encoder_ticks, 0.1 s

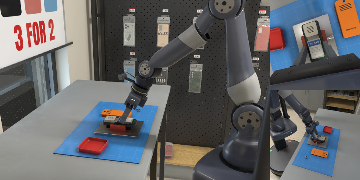R joints -21 23 106 12 27 158, 473 185 60, 36 24 -90, 56 -83 0, 52. Torso joints 431. Camera -278 862 518, 68 -66 -32, -70 -72 0
1805,2305,3253,2187,2353,3841,52,431

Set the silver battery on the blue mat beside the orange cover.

1805,2306,3253,2186,2352,3842,33,431
